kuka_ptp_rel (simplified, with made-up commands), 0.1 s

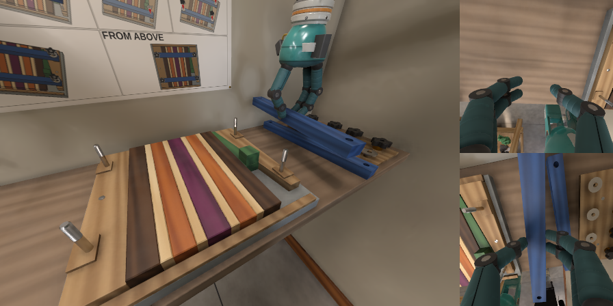R joints 74 72 -60 106 -92 90 -39, 452 -283 103, 1 -2 -100, -1 -100 2, 24, tips 0 -21 145, 12 20 146, -12 20 146. L joints 125 84 -121 127 -77 63 -28, 363 276 132, 1 -1 -100, 10 -99 1, 44, tips 0 31 145, 12 -30 147, -12 -30 146. Torso joints 478. Base. Head -22 33. Camera 191 -33 211, 78 -31 -55, -37 -93 0

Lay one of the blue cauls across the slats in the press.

R: PTP_REL {A1 1.71, A2 -2.51, A3 0.06, A4 0.41, A5 0.31, A6 1.47, A7 12.37}
R: GRIP(9.2)
L: GRIP(44.0)
